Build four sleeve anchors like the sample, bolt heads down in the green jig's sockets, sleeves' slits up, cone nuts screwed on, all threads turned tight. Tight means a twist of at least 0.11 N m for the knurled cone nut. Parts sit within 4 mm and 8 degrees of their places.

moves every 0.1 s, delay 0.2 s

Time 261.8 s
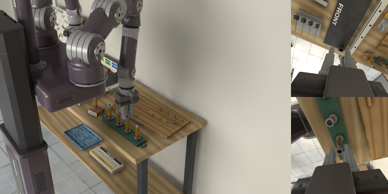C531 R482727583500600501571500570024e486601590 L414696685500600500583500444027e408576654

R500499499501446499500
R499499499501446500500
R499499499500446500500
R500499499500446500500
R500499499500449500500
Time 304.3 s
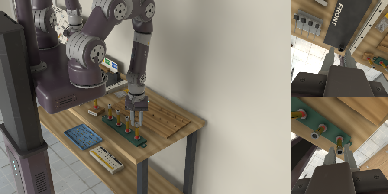C531 R493727571500600501597500523023e497601575 L414696685500600500583500444027e407576653

R500499499500446499500
R500499499501446499500
R499500499501446500500
R499500499500446500500e502501503 Le500500499
R500499499500446500500
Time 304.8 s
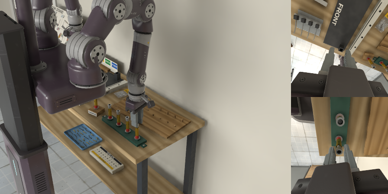C531 R493727571500600501544499590023e497600575 L414696685500600500583500444027e407576653

R500499499500446500500
R500499499501449499500
R500500499501467499500
hold
hold
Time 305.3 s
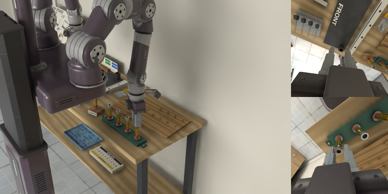C531 R493727571500600501460499592023e497600575 L414696685500600500583500444027e407576653

hold
R500499499500500500476
hold
hold
hold
R499499498500512500500
